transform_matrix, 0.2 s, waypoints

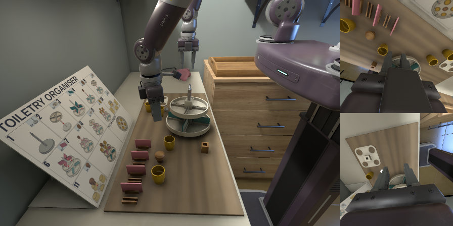R 389 -308 209, 0 0 -100, -100 0 0, 42. L 512 27 130, -4 -2 -100, 30 -95 0, 24. Base. Camera 437 529 449, 5 -85 -52, -100 -4 -2
right matrix: 0.001 -1.000 -0.001 0.389 -1.000 -0.001 0.003 -0.308 -0.003 0.001 -1.000 0.209; gripper: 0.042
left matrix: 0.953 0.301 -0.044 0.512 0.301 -0.954 -0.018 0.027 -0.047 0.004 -0.999 0.130; gripper: 0.024
base: 0.000 0.000 0.000

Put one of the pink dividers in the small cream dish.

right matrix: 0.001 -1.000 -0.002 0.389 -1.000 -0.001 0.003 -0.307 -0.003 0.002 -1.000 0.209
left matrix: 0.995 0.100 -0.010 0.543 0.100 -0.995 0.001 0.052 -0.009 -0.002 -1.000 0.105
